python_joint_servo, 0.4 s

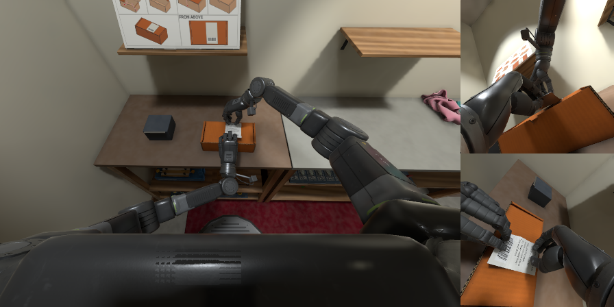R joints 65 14 -68 55 87 -60 -46, 570 -11 859, -1 0 -100, 24 97 0, 13, tips 15 35 124, 21 62 125, 4 63 125, -12 64 122, -28 66 110. L joints 21 12 -72 81 90 69 -69, 484 -11 861, 94 -3 -34, -34 1 -94, 0, tips 16 -43 123, 23 -52 125, 4 -54 124, -12 -50 121, -28 -52 109. Torso joints 334. Base. Head 0 58. Camera 68 0 1410, 51 0 -86, 0 -100 0
right.servo_j([1.134, 0.244, -1.194, 0.964, 1.520, -1.040, -0.810])
right.gripper.move(0.013)
right.move_thumb(0.015, 0.035, 0.124)
right.move_index(0.021, 0.062, 0.125)
right.move_middle(0.004, 0.063, 0.125)
right.move_ring(-0.012, 0.064, 0.122)
right.move_little(-0.028, 0.066, 0.110)
left.servo_j([0.375, 0.208, -1.251, 1.417, 1.569, 1.203, -1.206])
left.gripper.move(0.000)
left.move_thumb(0.016, -0.043, 0.123)
left.move_index(0.023, -0.052, 0.125)
left.move_middle(0.004, -0.054, 0.124)
left.move_ring(-0.012, -0.050, 0.121)
left.move_little(-0.028, -0.052, 0.109)
torso.move(0.334)
base.move(0.000, 0.000, 0.000)
head.move(0.000, 1.013)

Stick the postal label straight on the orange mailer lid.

right.servo_j([1.112, 0.231, -1.190, 0.932, 1.517, -1.019, -0.842])
right.gripper.move(0.019)
right.move_thumb(0.015, 0.030, 0.124)
right.move_index(0.021, 0.063, 0.125)
right.move_middle(0.004, 0.064, 0.126)
right.move_ring(-0.013, 0.064, 0.122)
left.servo_j([0.376, 0.209, -1.250, 1.416, 1.570, 1.201, -1.204])
left.move_thumb(0.018, -0.055, 0.118)
left.move_index(0.021, -0.041, 0.121)
left.move_middle(0.004, -0.049, 0.121)
left.move_ring(-0.012, -0.050, 0.120)
